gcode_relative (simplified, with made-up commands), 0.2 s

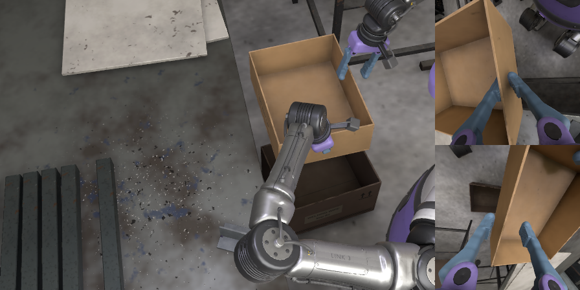R 424 -129 930, 16 18 -97, 63 74 24, 50. L 384 61 887, -1 -42 -91, -79 56 -25, 3. Camera 18 786 2093, 40 -39 -83, -79 -61 -9

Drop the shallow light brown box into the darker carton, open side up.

T1 G91 G1 X0.2 Y0.1 Z-13.9 A-0.1 B0.0 C-0.5 S49.5
T2 G91 G1 X0.0 Y0.0 Z0.0 A0.0 B0.0 C0.0 S0.0
